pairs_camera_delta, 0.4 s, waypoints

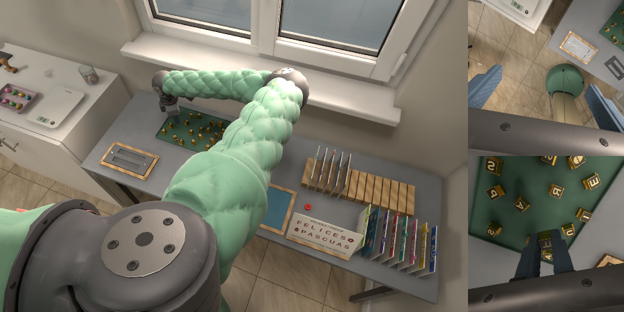R -242 -155 1196, 4 51 86, 26 82 -51, 15. L -700 -378 693, 4 52 85, 100 4 -7, 110. Base. Camera 1783, -4 -52 -85

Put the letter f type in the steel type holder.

R: position x=-36 y=+18 z=-30 rotation rx=-1.8 ry=-16.5 rz=-27.7 grip=-15 | L: position x=-1 y=+0 z=+1 | base forward=+0 left=+0 turn_left=+0.0
